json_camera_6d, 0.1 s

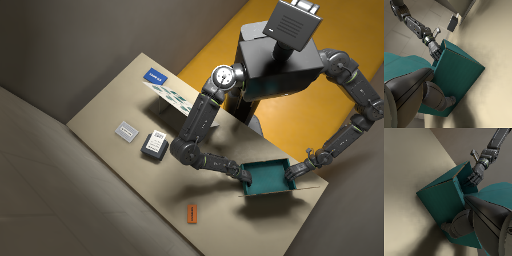R 276 288 1197, 7 70 71, 99 -11 2, 3, tips 13 33 103, 18 49 105, 3 49 104, -10 50 102, -23 50 92. L 518 258 1190, -15 70 70, 97 -4 24, 7, tips 13 -30 104, 18 -50 105, 4 -51 105, -11 -54 102, -23 -57 92. Base. Camera 1264, -6 -35 -94
{"right": {"position": [0.276, 0.288, 1.197], "rotation": [-0.089, -0.702, 0.706, 0.994, -0.110, 0.016], "gripper": 0.003, "thumb": [0.013, 0.033, 0.103], "index": [0.018, 0.049, 0.105], "middle": [0.003, 0.049, 0.104], "ring": [-0.010, 0.050, 0.102], "little": [-0.023, 0.050, 0.092]}, "left": {"position": [0.518, 0.258, 1.190], "rotation": [-0.198, -0.711, 0.674, 0.969, -0.039, 0.244], "gripper": 0.007, "thumb": [0.013, -0.030, 0.104], "index": [0.018, -0.050, 0.105], "middle": [0.004, -0.051, 0.105], "ring": [-0.011, -0.054, 0.102], "little": [-0.023, -0.057, 0.092]}, "base": [0.000, 0.000, 0.000]}

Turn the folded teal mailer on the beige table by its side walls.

{"right": {"position": [0.278, 0.266, 1.206], "rotation": [0.029, -0.712, 0.701, 1.000, 0.012, -0.029], "gripper": 0.000, "thumb": [0.017, 0.068, 0.080], "index": [0.016, 0.025, 0.093], "middle": [0.004, 0.038, 0.099], "ring": [-0.010, 0.047, 0.100], "little": [-0.023, 0.049, 0.091]}, "left": {"position": [0.521, 0.266, 1.188], "rotation": [-0.082, -0.738, 0.669, 0.975, 0.079, 0.207], "gripper": 0.000, "thumb": [0.015, -0.035, 0.102], "index": [0.018, -0.049, 0.105], "middle": [0.004, -0.049, 0.104], "ring": [-0.011, -0.054, 0.102], "little": [-0.023, -0.056, 0.092]}, "base": [0.000, 0.000, 0.000]}
